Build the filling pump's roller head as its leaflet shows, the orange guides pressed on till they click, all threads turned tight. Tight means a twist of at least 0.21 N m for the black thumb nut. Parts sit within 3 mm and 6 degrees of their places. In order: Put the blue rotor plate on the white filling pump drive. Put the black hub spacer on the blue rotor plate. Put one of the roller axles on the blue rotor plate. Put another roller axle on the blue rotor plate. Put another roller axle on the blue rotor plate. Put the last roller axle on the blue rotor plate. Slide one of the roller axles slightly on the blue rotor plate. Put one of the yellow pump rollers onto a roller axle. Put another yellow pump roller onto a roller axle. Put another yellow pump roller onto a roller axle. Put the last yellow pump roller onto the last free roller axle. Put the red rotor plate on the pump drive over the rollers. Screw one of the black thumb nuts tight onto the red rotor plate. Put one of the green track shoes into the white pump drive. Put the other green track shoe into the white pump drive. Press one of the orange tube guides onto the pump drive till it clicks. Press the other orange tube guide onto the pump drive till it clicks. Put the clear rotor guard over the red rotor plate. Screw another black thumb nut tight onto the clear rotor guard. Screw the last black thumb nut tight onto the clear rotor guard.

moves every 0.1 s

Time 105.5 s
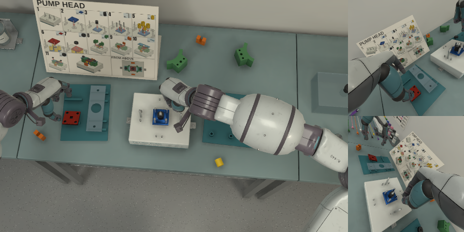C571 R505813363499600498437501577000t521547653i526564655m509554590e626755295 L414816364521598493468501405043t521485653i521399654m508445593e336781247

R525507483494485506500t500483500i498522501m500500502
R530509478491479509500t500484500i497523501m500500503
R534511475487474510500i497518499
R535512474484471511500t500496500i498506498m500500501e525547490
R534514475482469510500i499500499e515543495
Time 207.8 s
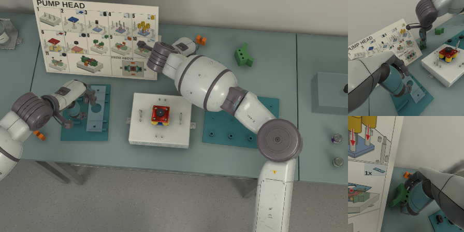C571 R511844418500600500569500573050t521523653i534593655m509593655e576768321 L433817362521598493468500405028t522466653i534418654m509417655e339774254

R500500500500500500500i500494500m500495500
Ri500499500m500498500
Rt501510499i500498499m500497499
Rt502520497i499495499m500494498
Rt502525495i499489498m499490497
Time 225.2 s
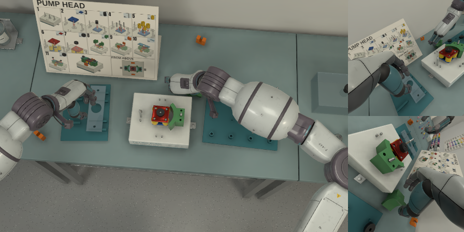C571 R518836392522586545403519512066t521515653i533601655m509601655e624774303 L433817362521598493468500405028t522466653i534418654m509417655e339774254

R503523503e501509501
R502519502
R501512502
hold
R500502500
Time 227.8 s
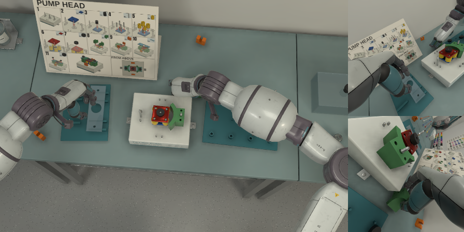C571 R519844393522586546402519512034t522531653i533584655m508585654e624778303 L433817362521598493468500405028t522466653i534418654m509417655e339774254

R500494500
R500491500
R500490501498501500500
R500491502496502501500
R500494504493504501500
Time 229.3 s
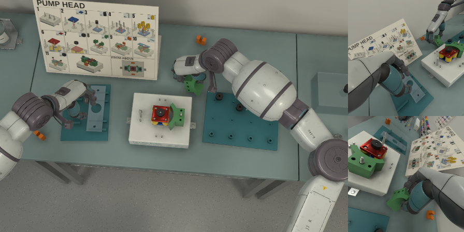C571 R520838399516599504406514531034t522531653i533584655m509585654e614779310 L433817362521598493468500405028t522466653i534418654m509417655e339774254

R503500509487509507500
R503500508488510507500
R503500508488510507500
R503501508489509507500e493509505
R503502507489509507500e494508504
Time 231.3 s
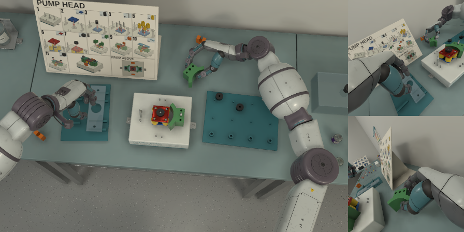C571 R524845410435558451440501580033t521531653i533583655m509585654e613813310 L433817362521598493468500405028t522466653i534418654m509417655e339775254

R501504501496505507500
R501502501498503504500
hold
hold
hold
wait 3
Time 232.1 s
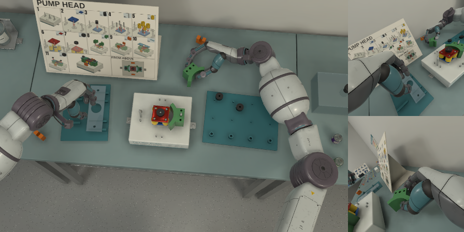C571 R524847411427550453445500584033t521531653i533583655m509585654e614818308 L433817362521598493468500405028t522466653i534418654m509417655e339774254

hold
R500503500501500499500
R500507499503500498500
R500508499504500497500
R500506499503500498500t503526493m499485494
hold
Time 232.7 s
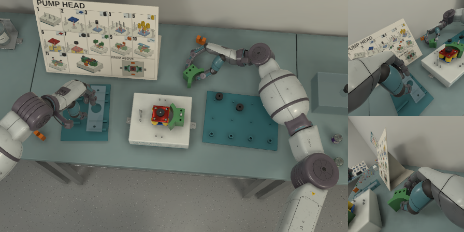C571 R524849411429554455445498584033t521531653i533583655m509585654e615819307 L433817362521598493468500405028t522466653i534418654m509417655e339774254

R500501500
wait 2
Rt502514497i499493498m499492497
Rt499500500i500499500m500499500
Rt500499500i500501500m500501500
hold
Rt500500499i500501500m500501500
Ri500501500m500501500
Rt500496500i500506500m500505500
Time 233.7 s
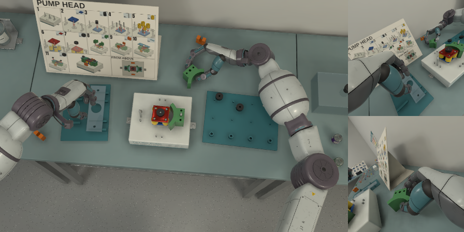C571 R524850411429554455445498584038t521528652i533585655m509587654e615819307 L433817362521598493468500405028t522466653i534418654m509417655e339774254

Rt500491501i500510500m500509500
Rt500488501i500512500m500511500
Rt500491500i500509500
Rt500496500
hold
hold
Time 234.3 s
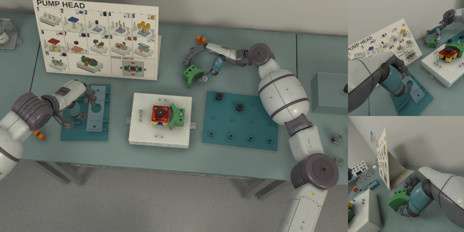C571 R524850411429554455445498584062t521517653i534599655m509599654e615819307 L433817362521598493468500405028t522466653i534418654m509417655e339774254

R499489500
R499479500501501499500
R500472499503507495500e520477493
R501475497504513491500e533468484
R501478495506520487500
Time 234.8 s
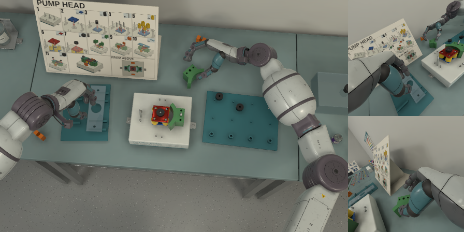C571 R524840411429562466455499589062t521517653i534599655m509599654e622811305 L433817362521598493468500405028t522466653i534418654m509417655e339774254

R499486495506523484500
R498489495506523485500
R498491496504520486500
R498494496503517488500e501434494
R499494497501515489500
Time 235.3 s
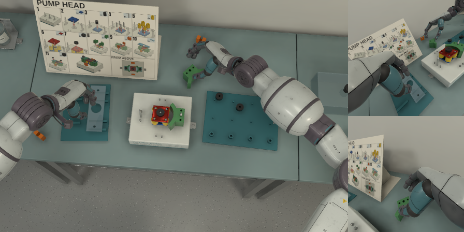C571 R523836410439579494489498599062t521517653i534599655m509599654e632782298 L433817362521598493468500405028t522466653i534418654m509417655e339774254

R499495497501514489500
R499496497500514489500
R498496497499515488500
R498495497498515488500e478462503
R497495497498516487500e478474506
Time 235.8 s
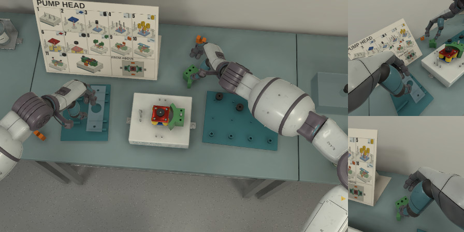C571 R524834409453588506511499599062t521517653i533599655m509599654e625760298 L433817362521598493468500405028t522466653i534418654m509417655e339774254

R497495497497517487500e479486509
R497495496496519486500e473485512
R497494497495520485500
R496494496493522484500e458483517
R496494496491523484500e455491520
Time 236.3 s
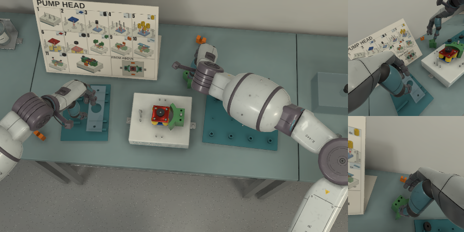C571 R524831407480597511547500588062t521517653i533599655m509599654e611751303 L433817362521598493468500405028t522466653i534418654m509417655e339774254

R496495495490523485500
R497495496490521487500
R497496496492516489500
R498497496493511492500
R499499497495506495500
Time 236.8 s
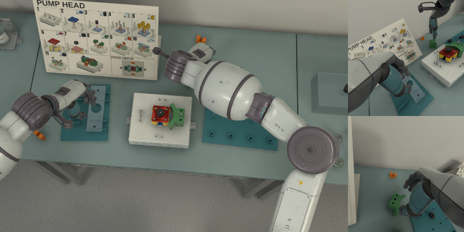C571 R524829405499600501570500571062t521517653i533599655m509599654e592748310 L433817362521598493468500405028t522466653i534418654m509417655e339774254

hold
hold
R500500500500500500500
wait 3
R497507503
R494514506
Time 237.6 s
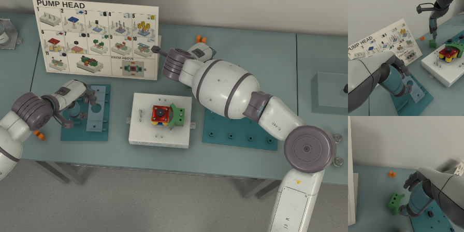C571 R524830405500600500571500571062t521517653i533599655m509599654e589748311 L433817362521598493468500405028t522466653i534418654m509417655e339774254

R492522508e487511509
R492526509e488512508
R494525506
R497521503
R499514501
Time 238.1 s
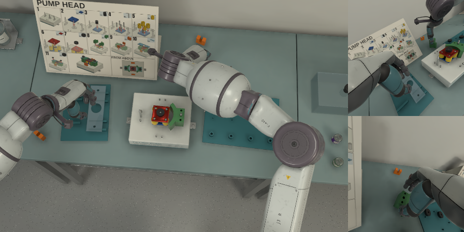C571 R520840409500600500571500571062t521517653i533599655m509599654e585755315 L433817362521598493468500405028t522466653i534418654m509417655e339774254

R499511500
hold
hold
R500500500
hold
hold
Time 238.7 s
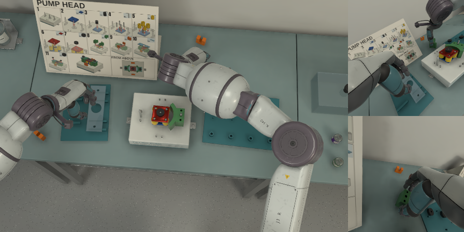C571 R520844409500600500571500571062t521517653i533599655m509599654e585756316 L433817362521598493468500405028t522466653i534418654m509417655e339774254

hold
Rt500503500i500498500m500498500
R500500500500501500500t500507500i500495500m500495500
R500500500500500500500
Ri500495500m500495500
Rt500504500i500495500m500495500
Rt500499500i500495500m500495500
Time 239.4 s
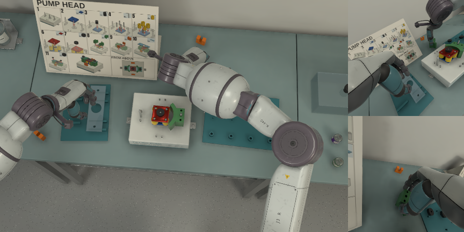C571 R520844409500600500571500571049t521523653i533592655m509592654e585756316 L433817362521598493468500405028t522466653i534418654m509417655e339774254

Rt500498500i500494500m500495500
Rt501508499i500496499m499497499
Rt502519497i499494499m499495498
Rt502527495i499492498m499492497
Rt502524495i499490498
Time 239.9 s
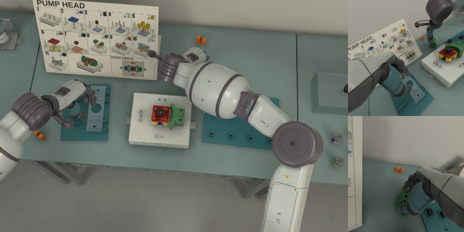C571 R520844409500600500571500571045t522525653i533590655m509590654e585756316 L433817362521598493468500405028t522466653i534418654m509417655e339774254

R500495500t502524495i499487497m500489497
R500486499
R498473497500497500500e502484494
R493462492500493500500e505477490
R485455485500489500500e508474487
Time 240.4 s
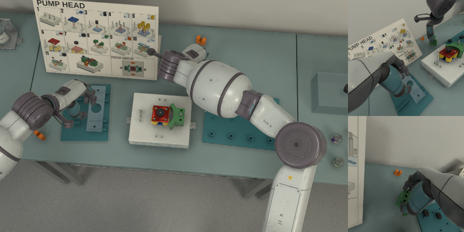C571 R519835408500600500568500574044t521525653i533590655m509590654e586751314 L433817362521598493468500405028t522466653i534418654m509417655e339774254

R477455475500487500500e508474486
R469459467499484500500e507475486
R463465462499482500500e510489492
R461471459499481500500e510496495
R460477458499481500500e506496496
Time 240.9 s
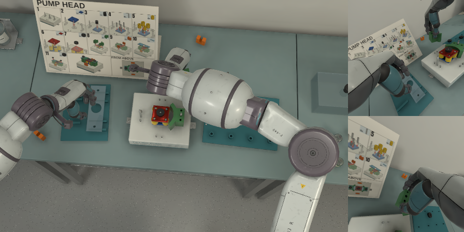C571 R503816391500600500545499589044t521525653i533590654m509590654e590742308 L433817362521598493468500405028t522466653i534418654m509417655e339774254

R458480457499481500500e504503500
R458481457499482500500e501504502
R461484459499484501500e497500501
R465487463499487501500e492493499
R470493469499489500500e490494500
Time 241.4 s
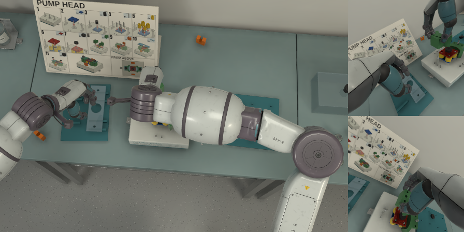C571 R485807372500600500519500598044t521525653i533590654m509590654e590741308 L433817362521598493468500405028t522466653i534418654m509417655e339774254

R475500475499492500500e490496501
R483505484499495501500e494501502
R491509492499497501500
R497508497
R500504499500499500500
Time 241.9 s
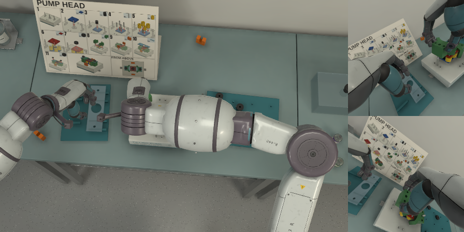C571 R476809363500600500508500600044t521525653i533590654m509590654e587741309 L433817362521598493468500405028t522466653i534418654m509417655e339775254

hold
hold
R500500500
hold
hold
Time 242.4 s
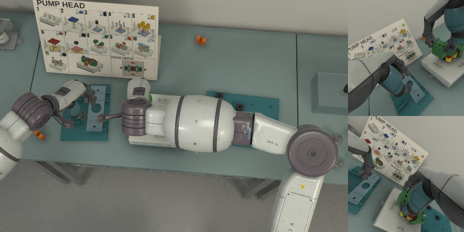C571 R476809363500600500508500600044t521525653i533590654m509590654e587741309 L433817362521598493468500405028t522466653i534418654m509417655e339775254

hold
hold
R500504501499499500500
R500508502499498499500t501524494
R500509503
R499506502
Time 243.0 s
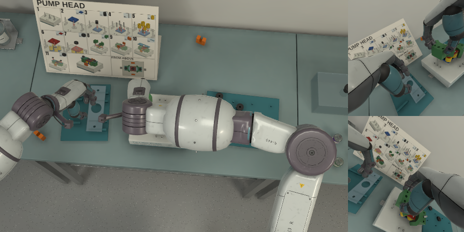C571 R476812364501600499506501600044t521525653i533590654m509590654e587743310 L433817362521598493468500405028t522466653i534418654m509417655e339775254

R499503500
hold
hold
hold
R500507500
R500515500
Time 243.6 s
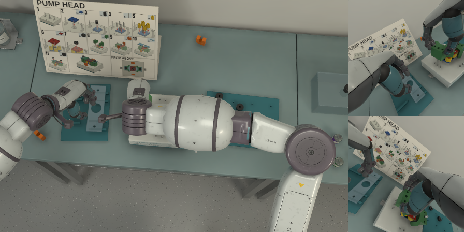C571 R476813364501600499506501600044t521525653i533590654m509590654e587744310 L433817362521598493468500405028t522466653i534418654m509417655e339774254

R500524500e500508504
R500526500e499510505
R500526500e499510505
R500523500e500511505
R500518500e500509504
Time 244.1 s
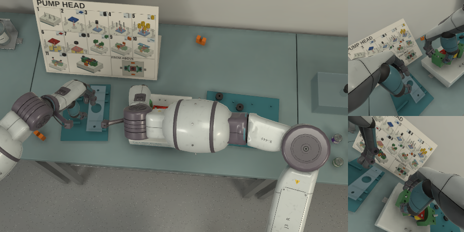C571 R476826364501600499506501600044t521525653i533590654m509590654e586749313 L433817362521598493468500405028t522466653i534418654m509417655e339774254

R500513500e501505502
hold
R500501500
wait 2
Rt501513498i500494499m500495499
R500500500t501500500i500499500m500499500
Rt500499500i500501500m500501500
hold
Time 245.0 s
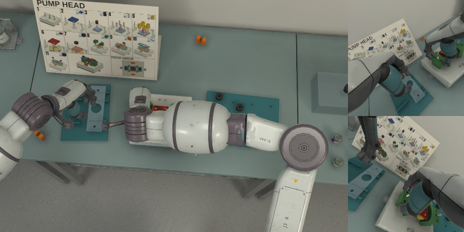C571 R476829364501600499506501600048t521522653i534591655m510591654e586750313 L433817362521598493468500405028t522466653i534418654m509417655e339774254

Rt500500499i500501500m500501500
Rt500499500i500501500m500501500
Rt500496500i500505500m500505500
Rt500494500i500508500m500508500
Rt501496500i500506500
Rm500503500
Rt501500500 Lt500502500i500497501m500502499
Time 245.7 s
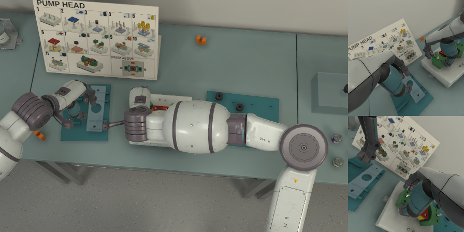C571 R476829364501600499506501600061t521517653i534598654m510599654e586750313 L433817362521598493468500405028t522466653i534418654m509417655e339774254

Lt499512502i498484503m499513490
Lt500529502i495470502m498526469
Lt500537500i491461498m499526451
Lt501535497i492471497m500512456
Lt500522496i492482496m501503470
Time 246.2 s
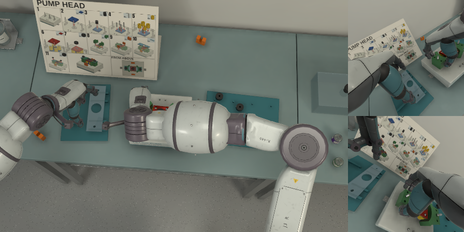C571 R476829364501600499506501600061t521517653i534598654m510599654e586750313 L433817362521598493468500405070t521503654i526378655m507446607e339774254

Li496493498m501500487
Lt500504499i498497499m501501494
hold
hold
hold
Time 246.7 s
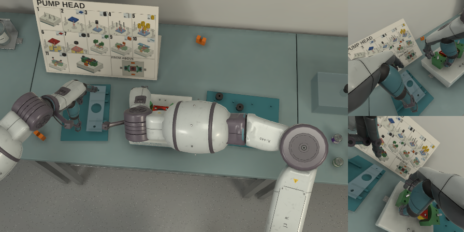C571 R476829364501600499506501600061t521517653i534598654m510599654e586750313 L433817362521598493468500405085t521514652i522371653m509446593e339774254

R500491500 L491502496500495501500t500492501i500503501
R501483500 L481505492501489502500t500489502i500507502
R506479499500500501500 L469507487501481503500t500489501i500510502
R513482497500499501500 L462508484501475504500t500491500i500510500
R530487496500498502500e535497487 L458510483500469506500t499490500i499508499
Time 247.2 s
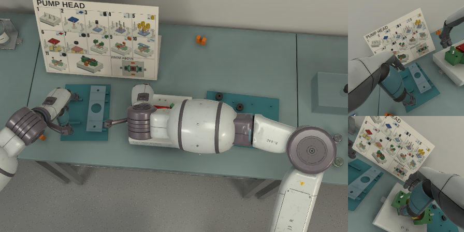C571 R479822363500600499505501600061t521517653i534598654m510599654e589748311 L420820357518598499496500400064t522500653i522385656m509446593e336781245

R547492495500496503500e553501480 L457511482500466507500t500490500
R559496494500495505500e566508474 L458510483499464508500t500489500i500505499
R563497493500495506500e570513469 L458510483498463508500t500489500i500507500
R562498493500495506500e569517465 L457509484497464508500t500490500i500510500
R562499494500495505500e568519460 L457511484496466507500t500491500i500511500
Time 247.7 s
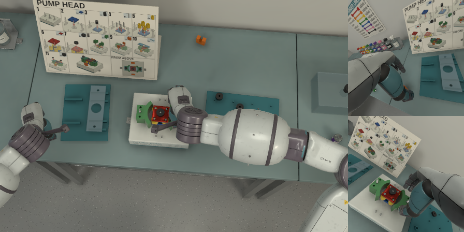C571 R508820360491600500496500600061t521517653i534598654m510599654e621752298 L397825349506600504555500417043t521484653i521396655m509446593e333788238

R561499494499494505500e563521457 L459510485496470506500t500491500i500511500
R562498494499494506500e560521452 L464509487496475505500t500493500i500510500
R562498493499495506500 L473507490496482504500i501507499m500500499
R561498493499495505500 L482505493497489503500t500502500i500501500
R558498494499495505500e543522450 L491502497t500500499i500502500
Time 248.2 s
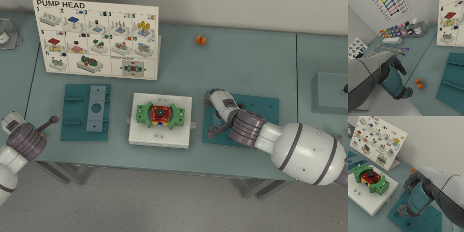C571 R536819357483599498487500599061t521517653i534598654m510599654e650764274 L383829344501600501579500439030t521477653i522408654m509446593e333789237

R553499495499496504500 L496501499t500495499i500505500
R540498496499498503500 Lt501484498i502516498m500500497
R527499497 Lt500500501i500501500m500500501
R513500499499499500500 Lt500504501i499495501
Li499491501
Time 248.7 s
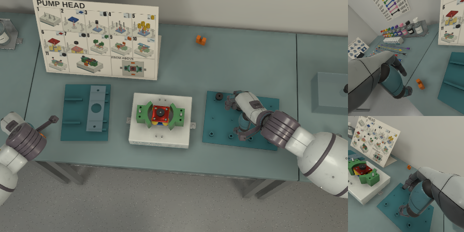C571 R554818355479598496483500599061t521517653i534598654m510599654e662771258 L382829343500600500580500439023t521473653i522412654m509446592e333789237

R500500500500500500500
hold
R500500500
hold
hold
L503507504500499500500
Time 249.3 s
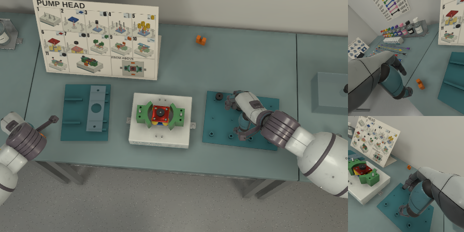C571 R554818355479598496483500599061t521517653i534598654m510599654e662771258 L382829343500600500580500439028t521476653i522408655m509446593e333789237

L507515508
L509523510
L509526511
L506526508
L503523504
